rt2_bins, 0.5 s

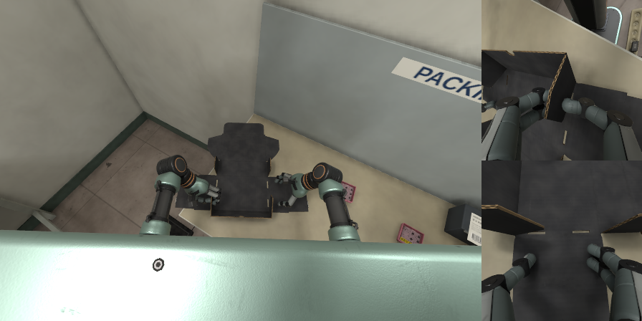R 399 -151 822, 5 49 -87, 100 0 6, 78, tips 0 -49 145, 12 47 147, -12 47 146. L 342 116 848, -19 -48 -86, -10 88 -47, 0, tips 0 9 126, 12 -8 132, -12 -9 130. Base. Head 2 62. Camera 112 4 1629, 47 1 -88, 3 -100 0

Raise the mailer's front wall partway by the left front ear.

0 128 128 128 128 128 128 127 128 129 128 128 128 128 128 128 128 127 128 130 128 126 129 255 128 136 131 128 120 134 128 119 134 128 128 128 128 128
